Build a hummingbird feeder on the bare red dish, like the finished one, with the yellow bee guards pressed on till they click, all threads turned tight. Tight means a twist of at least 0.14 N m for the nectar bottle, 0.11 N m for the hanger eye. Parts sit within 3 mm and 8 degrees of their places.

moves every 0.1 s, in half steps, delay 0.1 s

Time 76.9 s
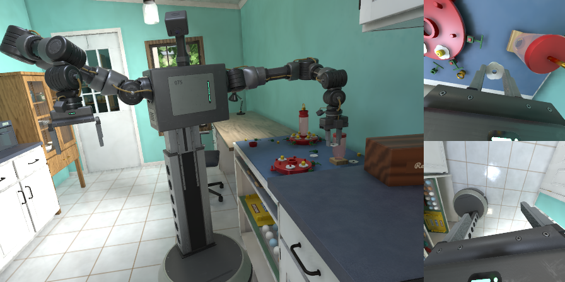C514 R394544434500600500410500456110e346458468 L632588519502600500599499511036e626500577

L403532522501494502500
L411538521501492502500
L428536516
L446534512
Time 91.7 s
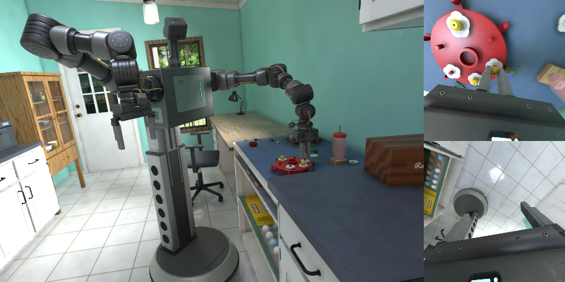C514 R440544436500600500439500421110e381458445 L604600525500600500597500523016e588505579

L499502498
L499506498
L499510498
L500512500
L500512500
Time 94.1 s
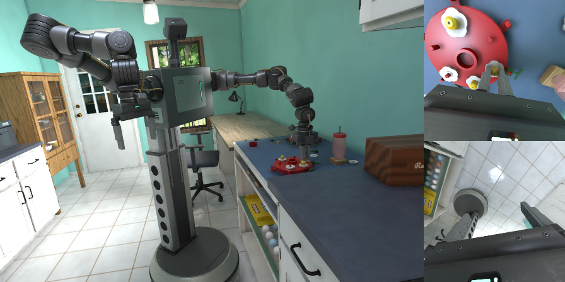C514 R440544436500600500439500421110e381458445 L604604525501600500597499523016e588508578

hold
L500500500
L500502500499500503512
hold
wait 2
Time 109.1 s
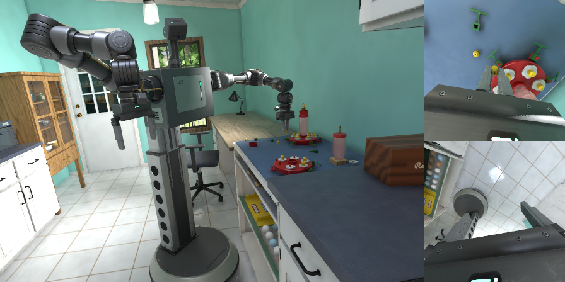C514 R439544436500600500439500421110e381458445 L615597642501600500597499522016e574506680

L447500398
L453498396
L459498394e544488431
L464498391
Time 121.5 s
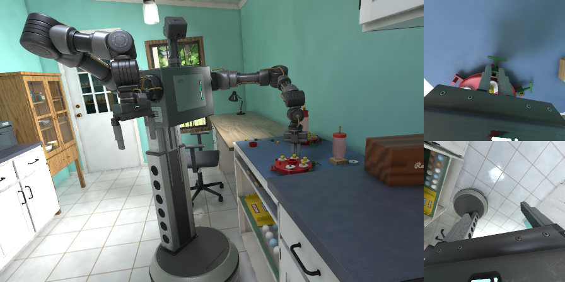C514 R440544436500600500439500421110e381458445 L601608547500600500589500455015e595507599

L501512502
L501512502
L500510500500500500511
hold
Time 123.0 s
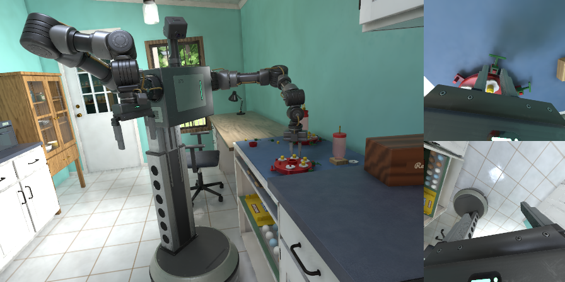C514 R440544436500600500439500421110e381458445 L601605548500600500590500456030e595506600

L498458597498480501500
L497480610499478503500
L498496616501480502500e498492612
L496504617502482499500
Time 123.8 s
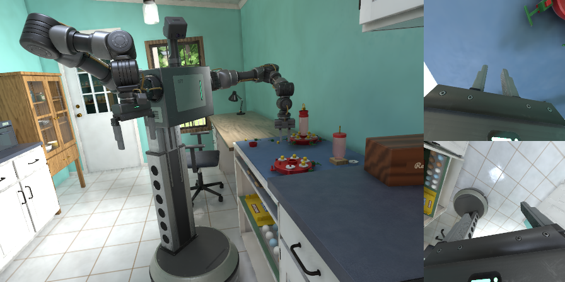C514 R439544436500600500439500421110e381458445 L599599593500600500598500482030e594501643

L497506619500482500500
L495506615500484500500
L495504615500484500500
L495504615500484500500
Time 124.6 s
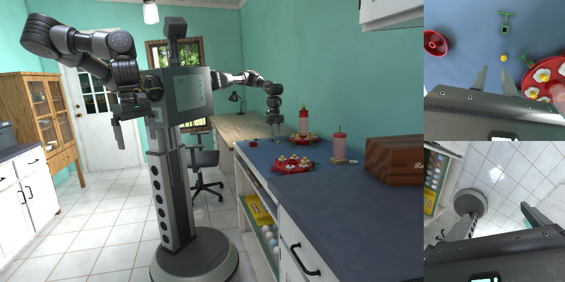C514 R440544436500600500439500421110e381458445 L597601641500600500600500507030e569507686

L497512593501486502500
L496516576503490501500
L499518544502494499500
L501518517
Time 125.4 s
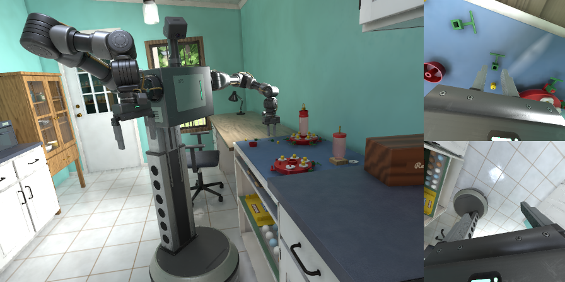C514 R440544436500600500439500421110e381458445 L597606660500600500599500516030e557509696

L500500500
L502508499
L503520497
L505532496
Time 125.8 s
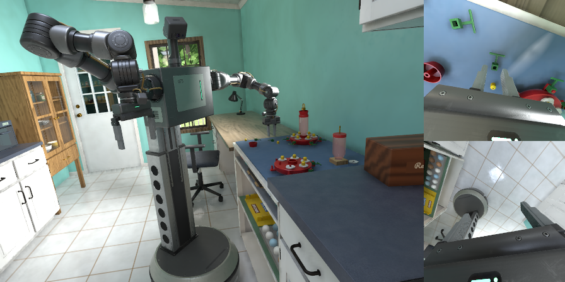C514 R440544436500600500439500421110e381458445 L597607660500600500599500516030e557509696

L503538497500498500500
L504534498
L500526500
L500514500
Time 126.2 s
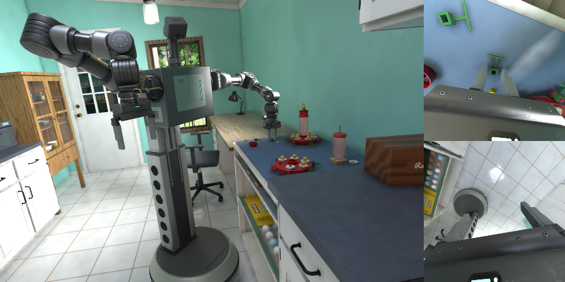C514 R440544436500600500439500421110e381458445 L598614659500600500599500517030e561509693

hold
hold
L499500498500500500478
hold
L500500500
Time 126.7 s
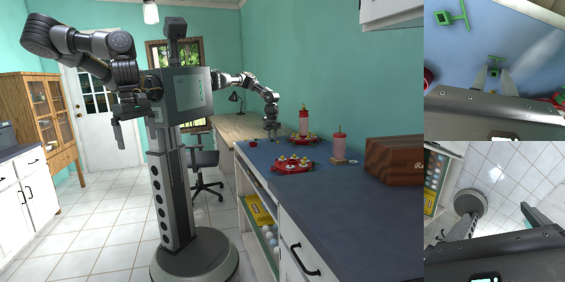C514 R440544436500600500439500421110e381458445 L598615659500600500599500517030e562509692

hold
hold
hold
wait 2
L499480498
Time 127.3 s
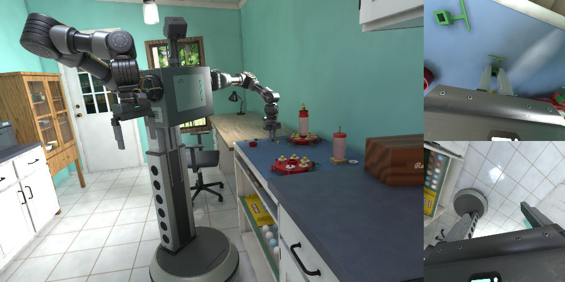C514 R440544436500600500439500421110e381458445 L598615659500600500599500517015e562509692

L498460494500498500500
L493438475500494500500
L489430450500490500500
L485442424500488500500
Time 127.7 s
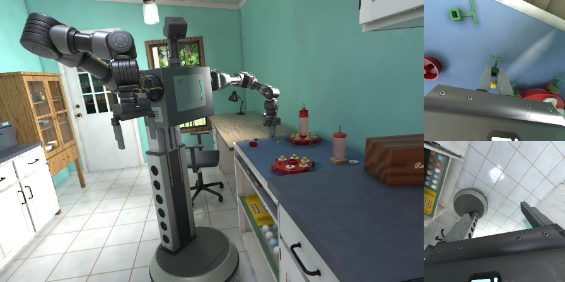C514 R440544436500600500439500421110e381458445 L597606656501600500598499520015e559508694

L480462404501486502500
L479482391501488502500
L478494389501490502500
L477500390498490501500
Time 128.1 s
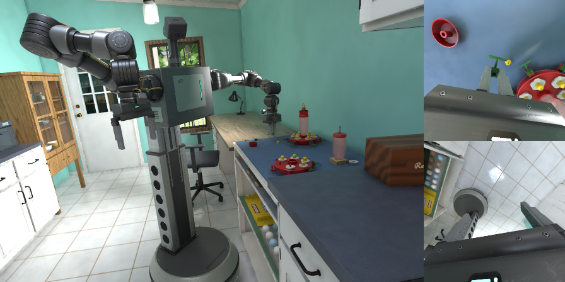C514 R440544436500600500439500421110e381458445 L593599633500600501596500529015e571507684

L477500390498490501500
L477500392498490501500e566494411
L477500390500490500500e564492401
L477500390500488500500e559492394
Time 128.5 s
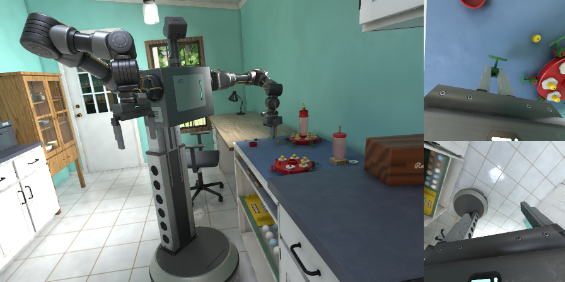C514 R440544436500600500439500421110e381458445 L589599613500600500594500535015e581506671

L477500390500490500500
L478498389498490501500
L477500390498490501500
L477500392500490500500
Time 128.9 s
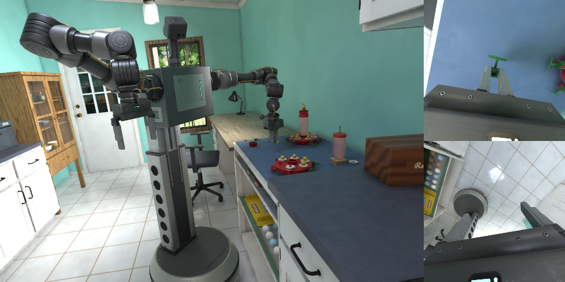C514 R440544436500600500439500421110e381458444 L584599590500600500591500542015e593506648

L477500392500490500500
Re498500501 L477500392500490500500e510494382
Re498500501 L477500392498490501500e504480378
L480502398500490500500e496482384
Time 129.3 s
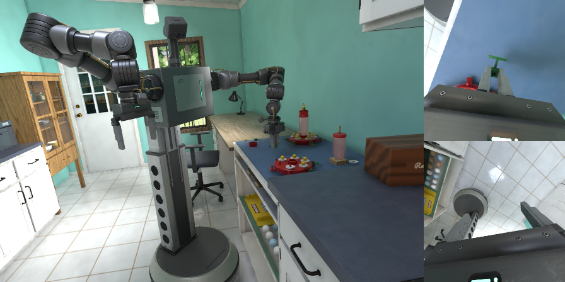C514 R440544436500600500439500421110e381458445 L579599565500600500587500550015e597505617

L480504404500488500500e492496397
L483510420
L487516440497496499500
L493518464
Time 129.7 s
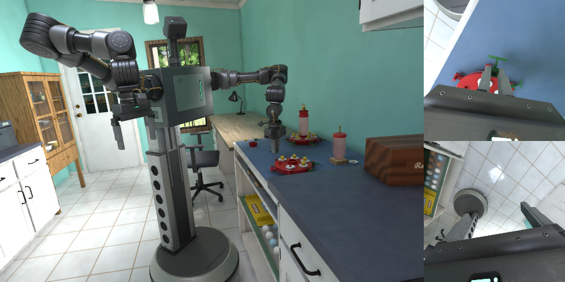C514 R439544436500600500439500421110e381457445 L576601549500600501584500554015e596505601

L497518484
L500514496
L500510500
L500506500
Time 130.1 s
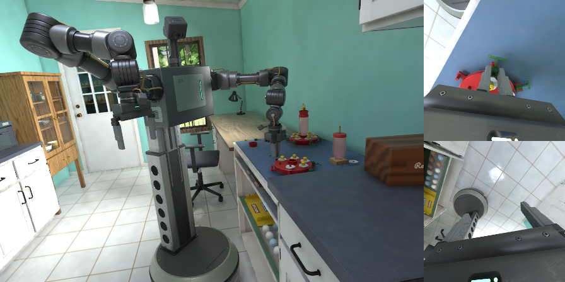C514 R440544436500600500439500421110e381457445 L575604546500600500584500555015e594508597

hold
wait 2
L501500502500498500500
L500502500
L502506499
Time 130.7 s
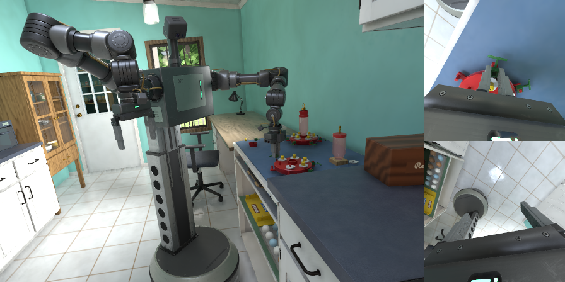C514 R440544436500600500439500421110e381457445 L575605546500600500583500555015e594509596

L502510499
L500512500
L498512501
L500512500
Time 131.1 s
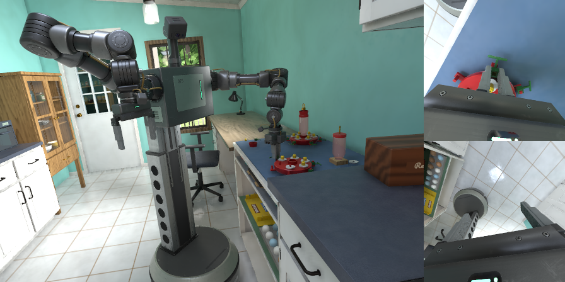C514 R440544436500600500439500421110e381457445 L575606546500600500583500555015e594510596

L500510500
L500510500
L500512500
L500512500
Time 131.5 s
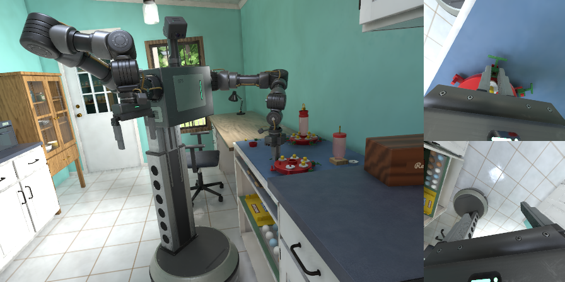C514 R440544436500600500439500421110e381457445 L575609546500600500583500555015e594512596

L500510500500500500511
hold
hold
hold
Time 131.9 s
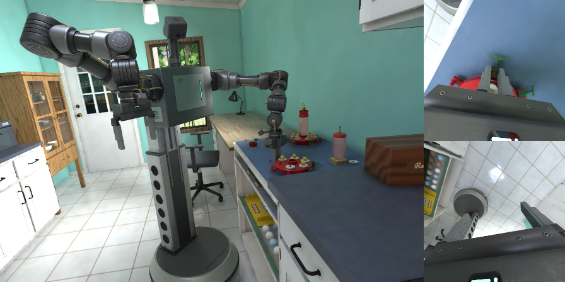C514 R440544436500600500439500421110e381457445 L575611546500600500583500555019e594513596

hold
hold
L501480502500502500500
L501458506500506500504
L506442528500516500500e510452528
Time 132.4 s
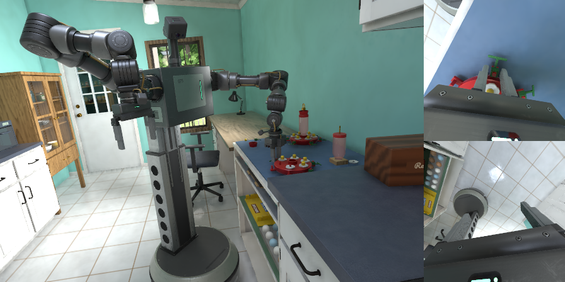C514 R440544436500600500439500421110e381457445 L575609546500600500584500555026e594512596

L509442555500528500500e513446555
L512458578501534502500
L515476590501536502500
L518492601500536500500
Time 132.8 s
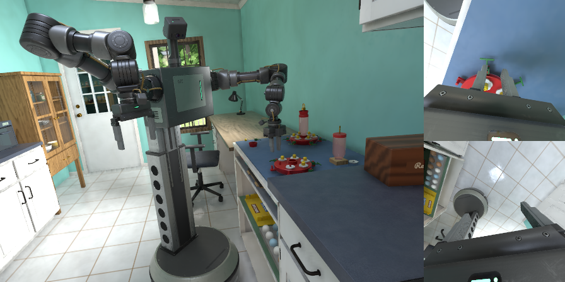C514 R439544436500600500439500421110e381458445 L577599555500600500592500540030e596503606

L519500609500536500500
L516504613500536500500
L516504613502536499500
L512504614502536499500e478496616
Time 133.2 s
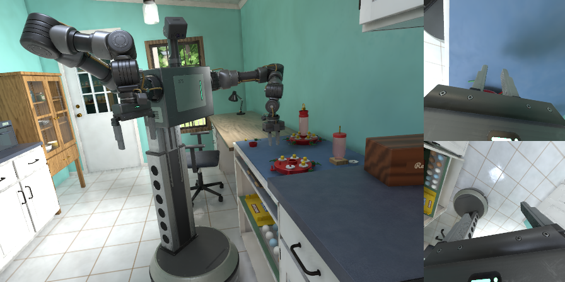C514 R440544436500600500439500421110e381458445 L580598577500600499599500515030e596502630

L508504614500534500500
L501504613500534500500
L495504615502536499500
L490504613502536499500
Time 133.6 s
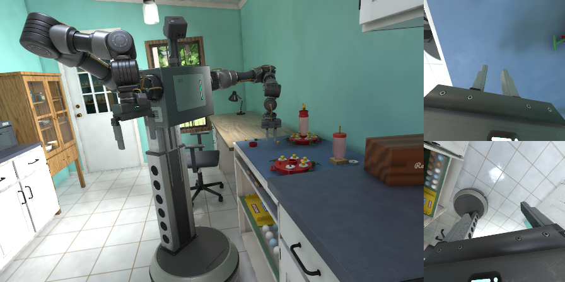C514 R440544436500600500439500421110e381457444 L582599601500600499599500490030e590503655

L484504614501536502500
L476504611500536500500
L469504609500536500500
L462504610502536499500
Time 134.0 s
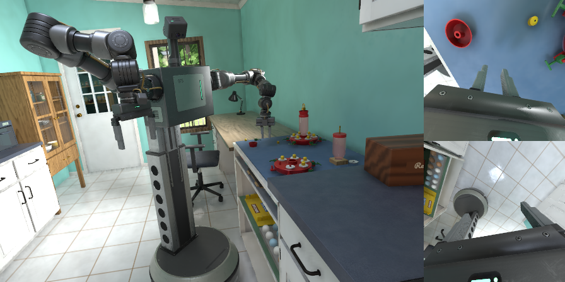C514 R440544436500600500439500421110e381457444 L578599624500600499594500465030e575506680

L456504606500536500500
L452506601500536500500e387504581
L449506603500536500500e383484572
L448502601502534499500e383476561
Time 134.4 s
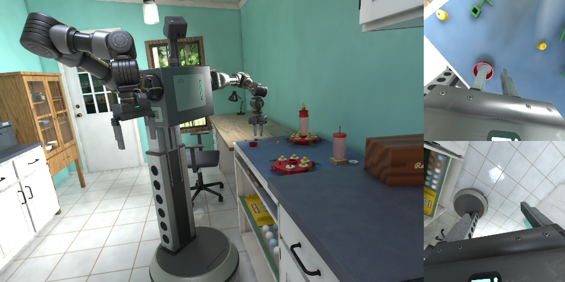C514 R440544436500600500439500421110e381458444 L569601647500600499581500442030e552508700

L448502601502534499500e374484552
L452506590500534500500
L457508582500534500500
L464512568500526500500
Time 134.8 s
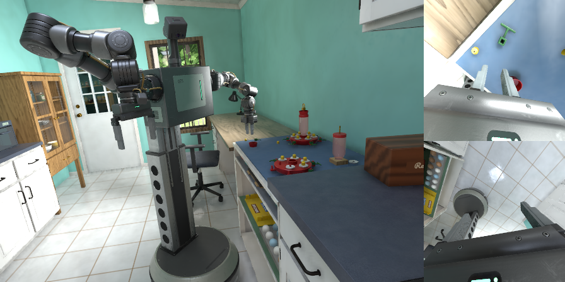C514 R439544436500600500439500421110e381457445 L558602669500600500563500422030e522504711

L472516556500516500500
L484518533
L494516511502502499500e488512503
L500510500
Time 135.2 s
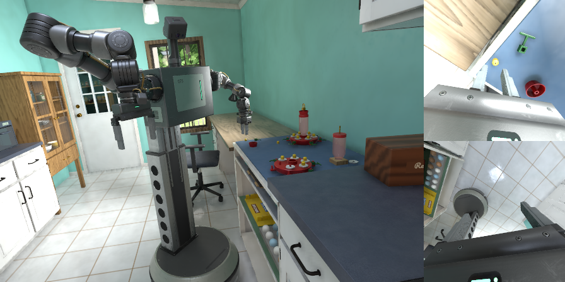C514 R439544436500600500439500421110e381458445 L553604678500600499555500416030e513504713

hold
hold
hold
L504512498
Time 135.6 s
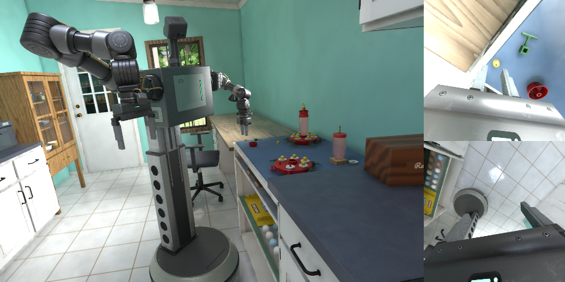C514 R440544436500600500439500421110e381457445 L553606678500600500554500416030e513505713

L508528499
L510538498
L506538499
L502530499
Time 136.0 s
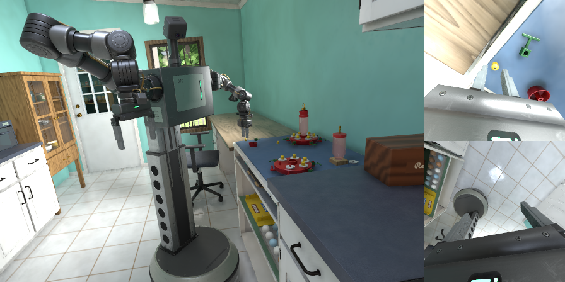C514 R440544436500600500439500421110e381457445 L554611678500600500554500416030e516507712

L500520500
hold
hold
hold
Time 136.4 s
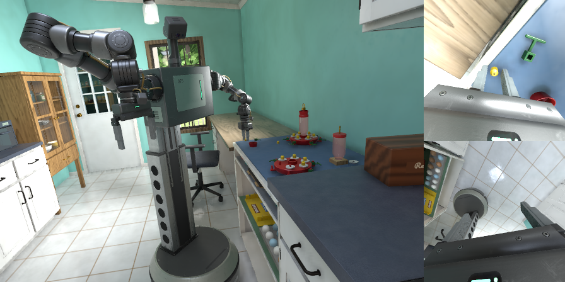C514 R440544436500600500439500421110e381457445 L554615678500600500554500416030e518509712

L500500500498500501470
hold
L500500500500500500500
hold
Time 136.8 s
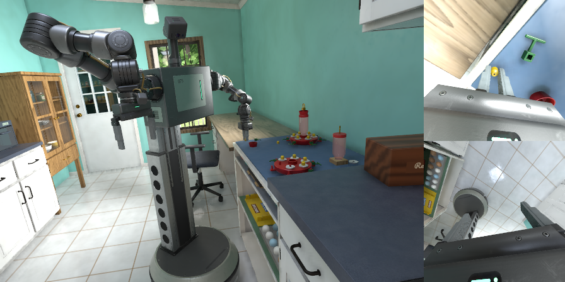C514 R440544436500600500439500421110e381457445 L554615678500600500554500416016e518509712

hold
hold
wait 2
L500480500e490496502
L502458495
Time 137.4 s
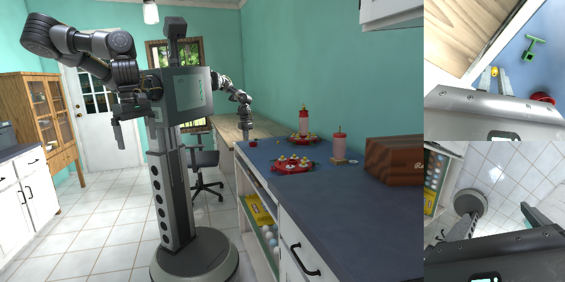C514 R440544436500600500439500421110e381457445 L554615678500600500554500416016e518509712

L508436477
L518426455
L532436432
L541458413e601484472
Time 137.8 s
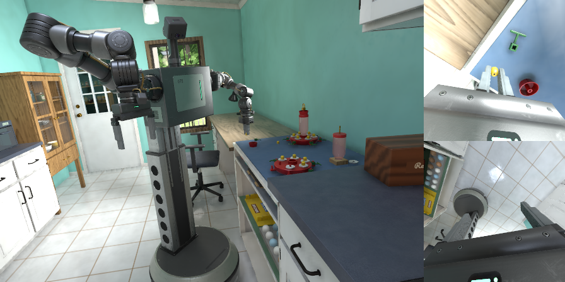C514 R439544436500600500439500421110e381457445 L557601672500600500554500416016e519504712

L545478402e622498460
L547492397
L547496397
L544498396
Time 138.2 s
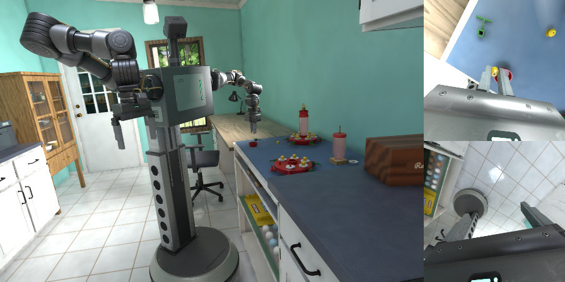C514 R440544436500600500439500421110e381457444 L566597652500600500554500416016e542503705

L544498396
L544498396
L541498397
L540498396
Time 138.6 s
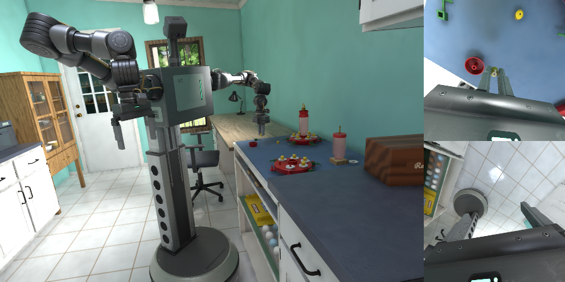C514 R440544436500600500439500421110e381457444 L575597631500600500554500416016e566507689

L535498394e582504397
L529498391e575490391
L527496390e568476386
L523496392e557474386
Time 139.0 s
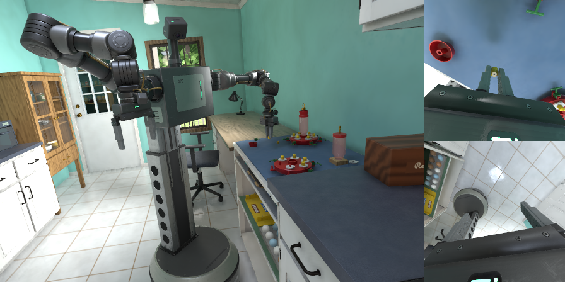C514 R440544436500600500439500421110e381458445 L583597608500600500554500416016e584508667

L519496392e548484388
L514498392e538492390
L511498389e530490387
L506498388e521478382
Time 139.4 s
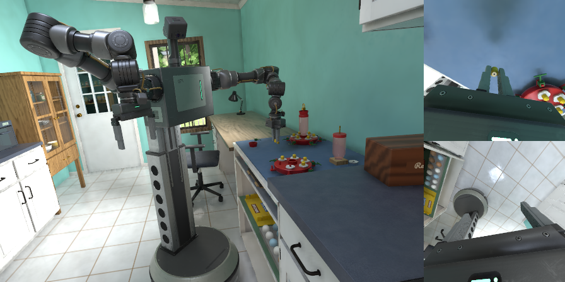C514 R440544436500600500439500421110e381457445 L586596585500600500554500416016e594504643

L503498390e513480383
L499498387
L496496389
L491498388
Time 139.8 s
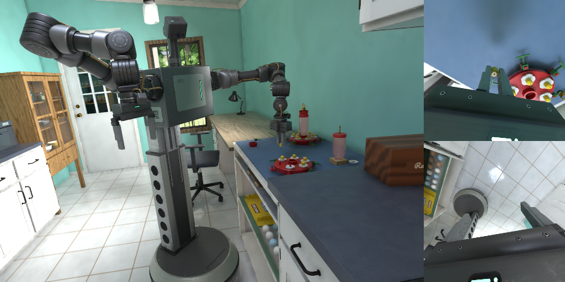C514 R440544436500600500439500421110e381457445 L587596562500600500554500416016e597501619

L489498389
L489498389
L489496389e472496394
L489498389
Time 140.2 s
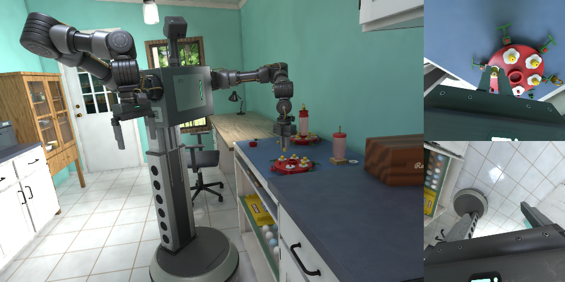C514 R440544436500600500439500421110e381457444 L585595539499600500554501416016e594502597

L490500396
L489504404
L492508421
L494514440
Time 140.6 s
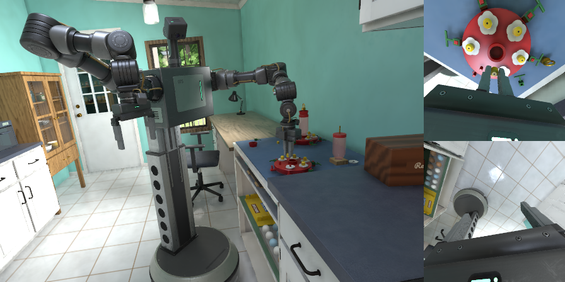C514 R439544436500600500439500421110e381458445 L583596518500600500554501416016e587503576

L497518462
L499518483
L500514496
L500510500
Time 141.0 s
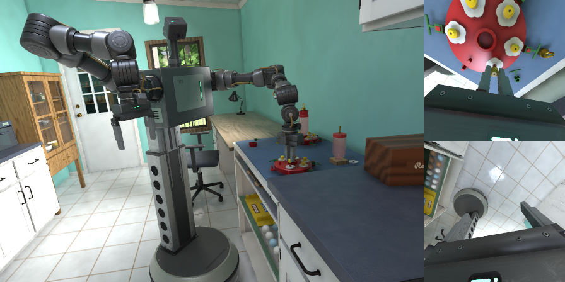C514 R439544436500600500439500421110e381458445 L582599511500600500554500416016e582506567

hold
L500502500
L500502500
hold
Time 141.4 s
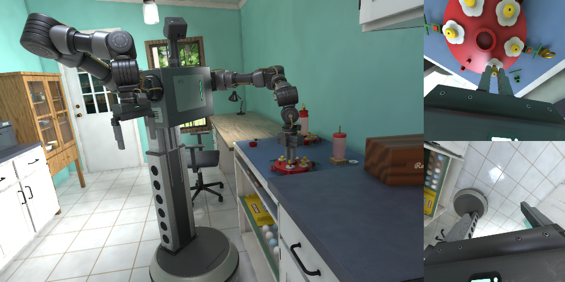C514 R440544436500600500439500421110e381458445 L582600511500600500554500416016e582507567

L501500502
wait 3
L501502502
L501506502
L501510502
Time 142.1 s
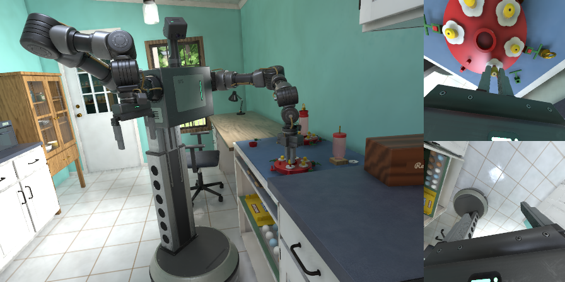C514 R440544436500600500439500421110e381458445 L582600511500600500554500416016e582507567

L500512500
L500512500
L500512500
L500510500
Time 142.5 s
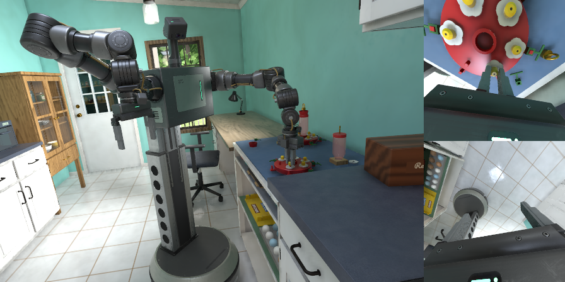C514 R440544436500600500439500421110e381458445 L583603511500600500554500416016e581508566

L500510500
L500512500
L500518500
L500520500
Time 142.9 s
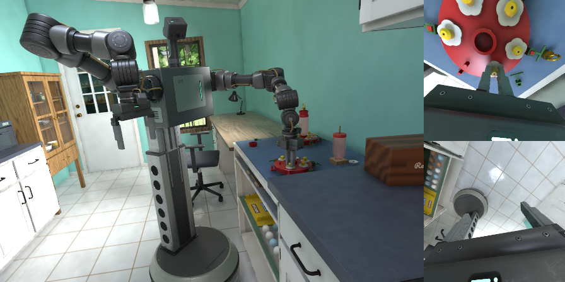C514 R439544436500600500439500421110e381458445 L583604511500600500554500416016e581509566

hold
L501516502
L501510502
L501506502
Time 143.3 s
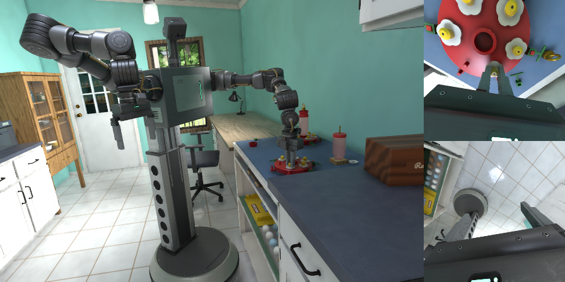C514 R439544436500600500439500421110e381458445 L582604511500600500554500416016e581510566

L501500502
L501496502
hold
L500496500
